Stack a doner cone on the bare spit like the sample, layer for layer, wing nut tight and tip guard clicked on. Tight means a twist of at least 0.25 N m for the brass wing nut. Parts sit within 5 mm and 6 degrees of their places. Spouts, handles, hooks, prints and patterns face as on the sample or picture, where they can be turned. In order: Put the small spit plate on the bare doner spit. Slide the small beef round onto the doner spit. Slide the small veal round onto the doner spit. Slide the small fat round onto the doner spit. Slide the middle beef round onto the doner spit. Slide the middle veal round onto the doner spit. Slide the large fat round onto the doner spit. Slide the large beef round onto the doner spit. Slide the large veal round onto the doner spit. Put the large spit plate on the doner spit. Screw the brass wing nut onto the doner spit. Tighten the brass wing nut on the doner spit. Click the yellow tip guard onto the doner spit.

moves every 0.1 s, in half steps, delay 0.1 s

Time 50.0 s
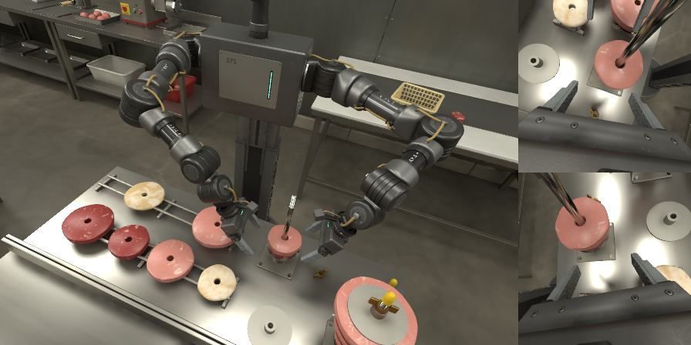C541 R512683379556582486475500403092e429599426 L550675370453587514526499597092e624596404

R410512451500504500500 L403488439
R422510458500504500500 L397506449500500502500
R432508462 L392524458500502508500
R440508465500504500500 L392536466499502510500
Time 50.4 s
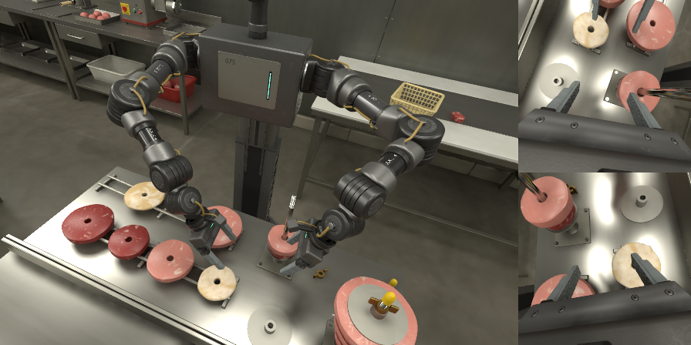C541 R493686369555582484472500404088e422601428 L532671358456589514526497597086e604593392

R444508467 L393550474501504512500
R447508471500504500500 L399556481499506512500
R457506478 L415554487499506512500
R469502482498504500500 L432548492499504510500
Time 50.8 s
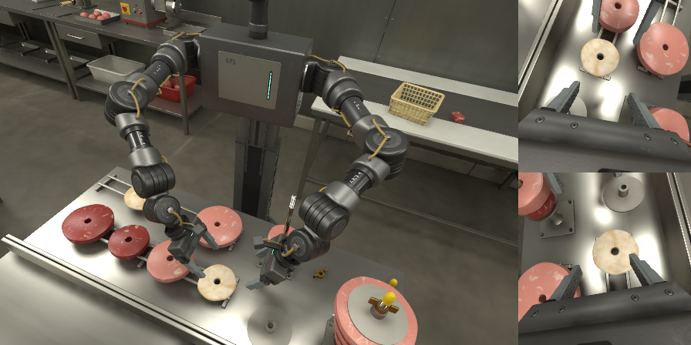C541 R481688362555582483470501405086e420603428 L510680352450585517529498596086e584601387

R483500489 L460532496500502508500
R492500496 L480518499
R498500500
L498504502
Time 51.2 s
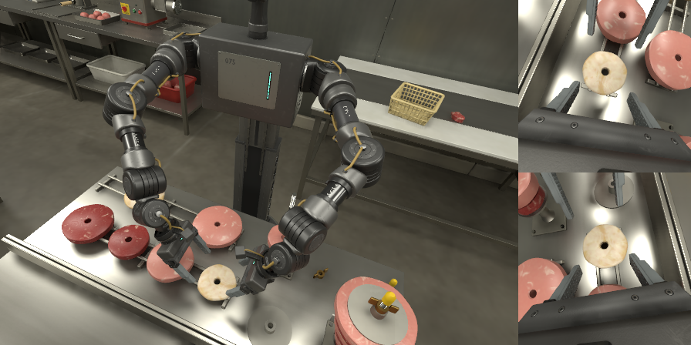C541 R476688359555581482468500405086e419603429 L500687351446582518531500595086e574607387

hold
L498500502500502500500
hold
R500500500
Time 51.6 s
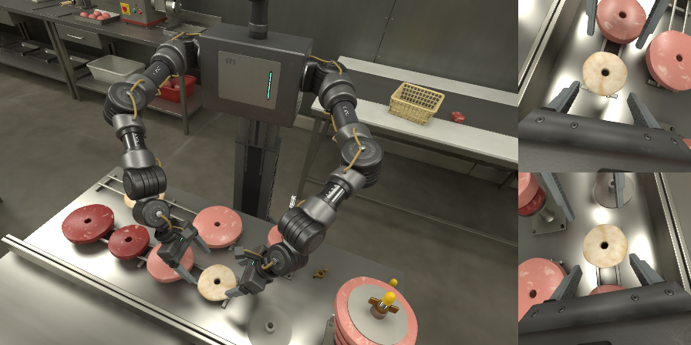C541 R476688359555582482468500405086e419603429 L500688351446582518531500595086e574607387

L502500500
hold
hold
R500508500 L500508498
